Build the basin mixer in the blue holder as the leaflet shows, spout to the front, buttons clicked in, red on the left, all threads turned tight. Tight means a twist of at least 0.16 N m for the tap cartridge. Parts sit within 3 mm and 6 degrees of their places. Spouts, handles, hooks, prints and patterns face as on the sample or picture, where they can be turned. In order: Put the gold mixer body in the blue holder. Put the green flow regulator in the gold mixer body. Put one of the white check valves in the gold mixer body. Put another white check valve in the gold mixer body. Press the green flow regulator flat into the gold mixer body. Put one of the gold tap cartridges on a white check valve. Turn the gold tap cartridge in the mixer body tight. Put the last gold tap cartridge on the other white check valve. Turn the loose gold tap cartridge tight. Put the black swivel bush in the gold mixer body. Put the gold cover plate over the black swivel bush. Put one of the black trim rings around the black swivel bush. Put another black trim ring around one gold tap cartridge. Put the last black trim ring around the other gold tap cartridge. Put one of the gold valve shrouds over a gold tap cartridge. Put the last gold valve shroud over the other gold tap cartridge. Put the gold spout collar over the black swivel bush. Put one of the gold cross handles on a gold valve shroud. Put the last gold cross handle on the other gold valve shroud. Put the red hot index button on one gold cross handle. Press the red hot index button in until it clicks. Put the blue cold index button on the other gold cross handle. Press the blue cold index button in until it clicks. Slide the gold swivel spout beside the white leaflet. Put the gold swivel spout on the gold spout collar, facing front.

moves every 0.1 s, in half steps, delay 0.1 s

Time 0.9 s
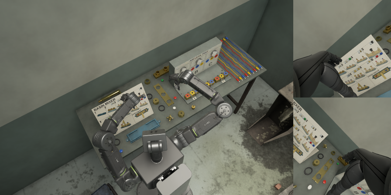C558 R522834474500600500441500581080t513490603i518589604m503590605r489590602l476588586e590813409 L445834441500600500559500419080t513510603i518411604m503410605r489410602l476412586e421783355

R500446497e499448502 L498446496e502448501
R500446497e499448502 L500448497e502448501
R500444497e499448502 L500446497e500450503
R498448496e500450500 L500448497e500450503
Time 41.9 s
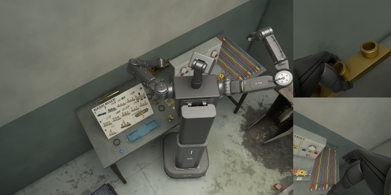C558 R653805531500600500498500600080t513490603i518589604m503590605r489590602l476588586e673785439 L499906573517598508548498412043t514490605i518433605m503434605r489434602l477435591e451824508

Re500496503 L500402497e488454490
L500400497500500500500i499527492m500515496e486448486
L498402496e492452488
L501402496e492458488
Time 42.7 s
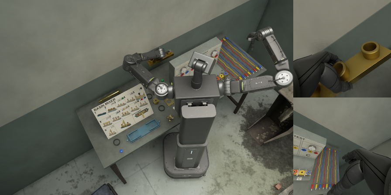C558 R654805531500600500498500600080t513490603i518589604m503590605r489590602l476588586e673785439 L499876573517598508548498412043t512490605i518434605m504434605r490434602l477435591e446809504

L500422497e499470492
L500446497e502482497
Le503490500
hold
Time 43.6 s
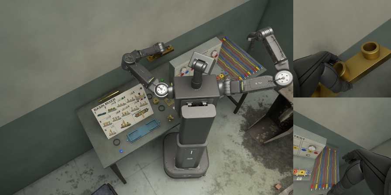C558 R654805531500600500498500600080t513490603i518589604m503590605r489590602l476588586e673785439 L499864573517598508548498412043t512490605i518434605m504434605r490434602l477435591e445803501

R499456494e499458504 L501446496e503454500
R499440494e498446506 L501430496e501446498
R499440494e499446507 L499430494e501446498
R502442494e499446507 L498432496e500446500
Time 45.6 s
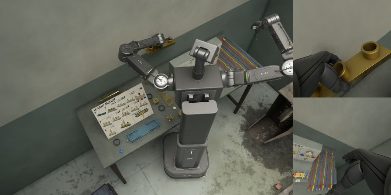C558 R654782531500600500498500600080t513490603i518589604m503590605r489590602l476588586e673762439 L501841572518598506542498409043t512490605i518434605m504434605r490434602l477435591e444780500

L526488464500546500500e487496482
L525488466501548498500e487498482
L523488468501548498500e488498483
L522486469501548498500e488502486
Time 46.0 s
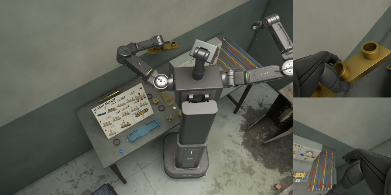C558 R654782531500600500498500600080t513490603i518589604m503590605r489590602l476588586e673762439 L506841566518598501514498401043t512490605i518434605m504434605r489434602l477435591e441781497

L522488469500546500500e492498488
L522490469500546500500e495496491
L522490469500546500500e497500495
L522490469500548500500e497500495
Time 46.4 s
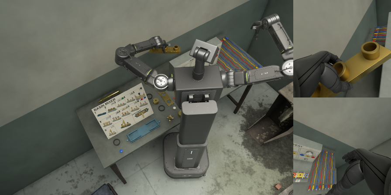C558 R654782531500600500498500600080t513490603i518589604m503590605r489590602l476588586e673762439 L510841561518598496486499401043t512490605i518434605m504434605r489434602l477435591e439781494

L521488471500548500500e500496497
L521490471500546500500e502500501
L521488473500546500500e503498502
L521488473500546500500e503502505
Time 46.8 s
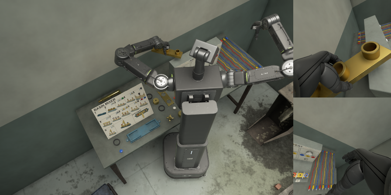C558 R654782531500600500498500600080t513490603i518589604m503590605r489590602l476588586e673762439 L513841556516598491458498409043t512490605i518434605m504434605r489434602l477435591e438781493

L520490472500548500500e505504507
L520488472500548497500e505510509
L520490472500548497500e509514515
L521488473500546500500e509512515
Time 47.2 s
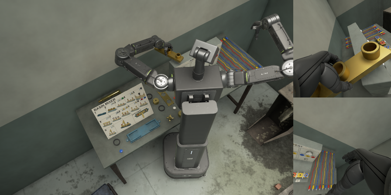C558 R654782531500600500498500600080t513490603i518589604m503590605r489590602l476588586e673762439 L516841553513598487438498422043t512490605i518434605m504434605r489434602l477435591e439782494

L521490473500546500500e512510517
L521490473500548500500e512510517
L521488473500548500500e513510518
L520488475500548500500e515510520
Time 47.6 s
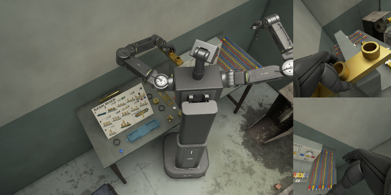C558 R654782531500600500498500600080t513490603i518589604m503590605r489590602l476588586e673762439 L520841548510598484418498442043t512490605i518434605m504434605r489434602l477435591e440784496

L520490472500546500500e518510522
L518490474500546500500e520508523
L520490472500546500500e521508525
L521490473500548500500e526508528
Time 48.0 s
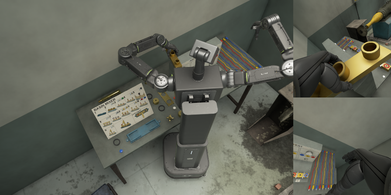C558 R654782531500600500498500600080t513490603i518589604m503590605r489590602l476588586e673762439 L524841544504598481404498471043t512490605i518434605m504434605r489434602l477435591e443786500

L521490473500548500500e527510530
L521490473500548500500e530506529
L521490473502546501500e532502528
L520490472502546501500e532506528
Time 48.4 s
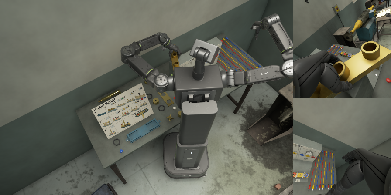C558 R654782531500600500498500600080t513490603i518589604m503590605r489590602l476588586e673762439 L527841540499598481400498499043t512490605i518434605m504434605r489434602l477435591e447788505

L520488472500546500500t504451479m501516495l499504500e532506528
L520488472499546502500e537500530
L520492472499546502500e540498530
L520492472499546502500e543498529
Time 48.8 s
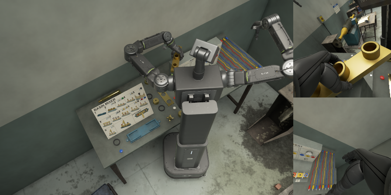C558 R654782531500600500498500600080t513490603i518589604m503590605r489590602l476588586e673762439 L530841536494598482403498523043t513490605i518434605m504434605r490434602l476435591e452789509

L521488471500548500500e544490528
L521488471500548500500e547478527
L521490471500548500500e548470526
L522490469500546500500t504451478l501505500e554462525
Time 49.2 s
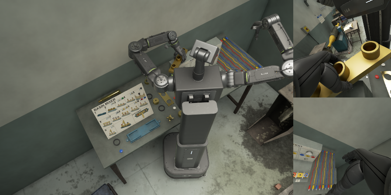C558 R654782531500600500498500600080t513490603i518589604m503590605r489590602l476588586e673762439 L534841532488598485415498553043t513490605i518434605m504434605r490434602l476435591e459788514

L522490469500546500500e552460521
L522490469502546501500e556458519
L521490471502546501500e560456517
L521492468500546500500e563454514
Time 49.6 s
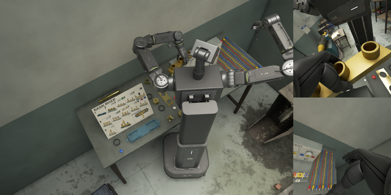C558 R654782531500600500498500600080t513490603i518589604m503590605r489590602l476588586e673762439 L538841527484598489433498574043t513490605i518434605m504434605r490434602l477435591e468782518

L521490468500546500500e561462513
L522490466500546500500e564470513
L523490465500548500500e564470510
L523490465500548500500e568472508
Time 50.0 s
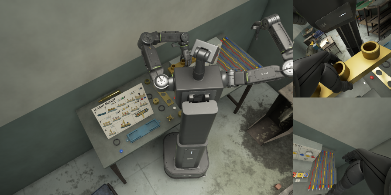C558 R654782531500600500498500600080t513490603i518589604m503590605r489590602l476588586e673762439 L542841522481598494456497590043t513490605i518434605m504434605r490434602l477435591e478776520

L524490463500546500500e569468504
L526490462500546500500e572464499
L526490462502544501500e573460495
L526488462502536501500e563470494
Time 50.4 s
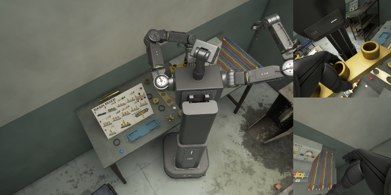C558 R654782531500600500498500600080t513490603i518589604m503590605r489590602l476588586e673762439 L546841517480598499483498599043t513490605i518434605m504434605r490434602l477435591e489770521

L524488463500524500500e547482496
L516490474e527492498
Le513498500
hold
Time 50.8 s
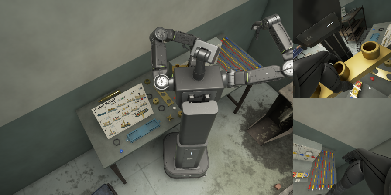C558 R654782531500600500498500600080t513490603i518589604m503590605r489590602l476588586e673762439 L551841512480598502500497600043t513490605i518434605m504434605r490434602l477435591e497767520

hold
L498490496
hold
hold
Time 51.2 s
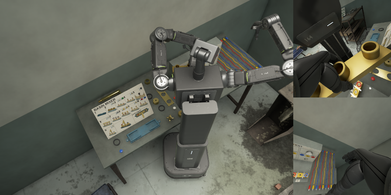C558 R654782531500600500498500600080t513490603i518589604m503590605r489590602l476588586e673762439 L551841511480598502501498600043t513490605i518434605m504434605r490434602l477435591e498767520

L499488494
L498490493
hold
hold
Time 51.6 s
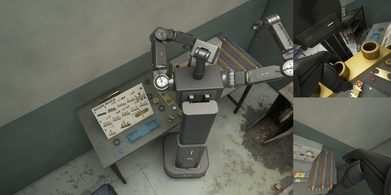C558 R654782531500600500498500600080t513490603i518589604m503590605r489590602l476588586e673762439 L551841511480598502500498600043t513490605i518434605m504434605r490434602l477435591e498767520

L498490496
hold
hold
B499502502
B494508508
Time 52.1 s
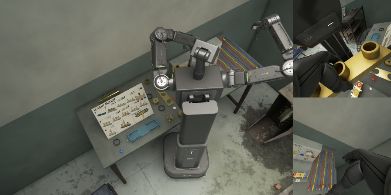C558 R654782531500600500498500600080t513490603i518589604m503590605r489590602l476588586e673762439 L551841511480598502500498600043t513490605i518434605m504434605r490434602l477435591e498767520

Lt502451478 B487516518
B479525528
B473533537
B467540544
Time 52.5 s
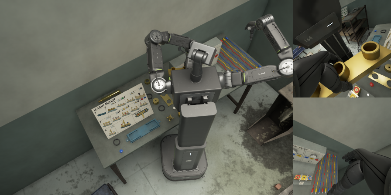C558 R642783532499600499492500600080t513490603i518589604m503590605r489590602l476588586e667762439 L540841505479598501495498600043t512490605i518434605m504434605r490434602l477435591e487766513

B462545550
B458549555
B456551558
B454552560
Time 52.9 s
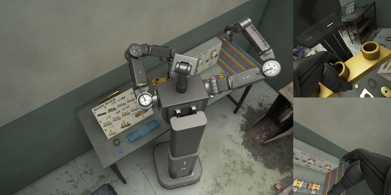C558 R606782526500600500478500597080t513490603i518589604m503590605r489590602l476588586e647762439 L510841485480598498480498598043t512490605i518434605m504434605r490434602l477435591e459766487

B454553561
B455552560
B458549556
B461545551
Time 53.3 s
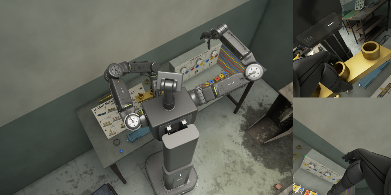C558 R573782516500600500463500593080t513490603i518589604m503590605r489590602l476588586e624762436 L484841460480598495465498594043t512490605i518434605m504434605r490434602l477435591e431767450

B466540545
B472534538
B478527530
B485519521
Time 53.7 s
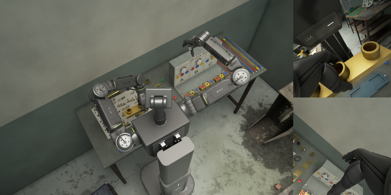C558 R542781500500600500450500587080t513490603i518589604m503590605r489590602l476588586e606762431 L462841433482598492452498588043t512490605i518434605m504434605r490434602l477435591e413767419

B492510511
hold
hold
hold
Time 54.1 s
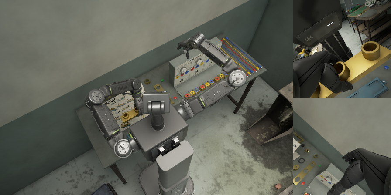C558 R537782498500600500448500585080t513490603i518589604m503590605r489590602l476588586e601762429 L459841428482598492449498586043t512490605i518434605m504434605r490434602l477435591e408767409

hold
hold
hold
Lt504451479l501504500
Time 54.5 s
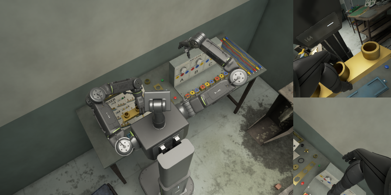C558 R538782498500600500448500585080t513490603i518589604m503590605r489590602l476588586e601762428 L460841428481598492450498586043t512490605i518434605m504434605r490434602l477435591e408767409

hold
hold
hold
hold
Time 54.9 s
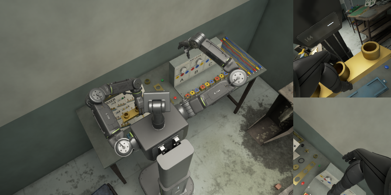C558 R537782498500600500448500585080t513490603i518589604m503590605r489590602l476588586e601762429 L459841428482598492449498586043t513490605i518434605m504434605r490434602l477435591e408767409

hold
R499498492
R499506494e499508504 L499498494e502508501
R501520496e499522504 L501512496e502522501
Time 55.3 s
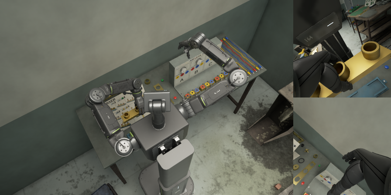C558 R537782498500600500448500585080t513490603i518589604m503590605r489590602l476588586e601762428 L459841428482598492450498586043t513490605i518434605m504434605r490434602l477435591e408767409

R500538497e499538504 L501530498e502536501
R501552496e500550503 L501544498e503546502
R499558494e500554503 L501550498e503552502
R499554494e500554503 L501548496e502552501
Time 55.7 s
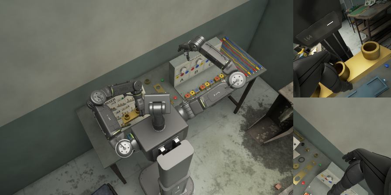C558 R537789498500600500448500585080t513490603i518589604m503590605r489590602l476588586e601767429 L459848428482598491449498586043t513490605i518434605m504434605r490434602l477435591e408772409

R499550494e499552502 L499544494e503550500
R501550493e498554503 L499544494e501550498
R501554493e499556502 L501546496e503552500
R499554494e499556504 L502546497e502554501
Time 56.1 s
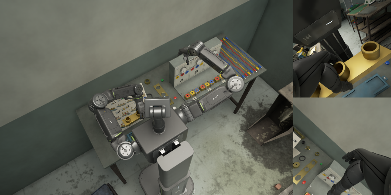C558 R537798498500600500448500585080t513490603i518589604m503590605r489590602l476588586e601777428 L459857428481598492450498586043t513490605i518434605m504434605r490434602l477435591e408782410

R501552496e499552504 L502542497e502550501
R501546496e498548503 L500538497e501546498
R501548496e498550503 L500540497t504451478m500516494l499504501e501548498
R499546494e498552503 L499540494e501548498
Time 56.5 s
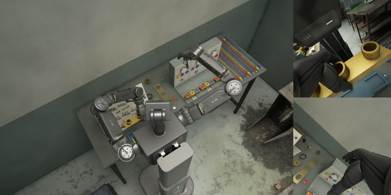C558 R537807498500600500448500585080t513490603i518589604m503590605r489590602l476588586e601786429 L459866428482598492450498586043t513490605i518434605m504434605r490434602l477435591e408791410

R499540494e496548505 L501532496e500546497
R499526494e495534503 L501518496m500515495r501507498l501503500e501532496
Le501518498
hold
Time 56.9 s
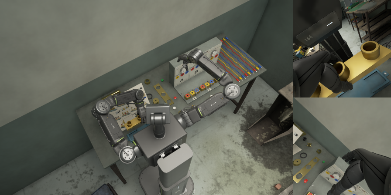C558 R537815498500600500448500585080t513490603i518589604m503590605r489590602l476588586e601794429 L459874428482598492449498586043t513490605i518434605m503434605r490434602l477435592e408799409

L501490496
hold
hold
L501508496
L501528496e506518512
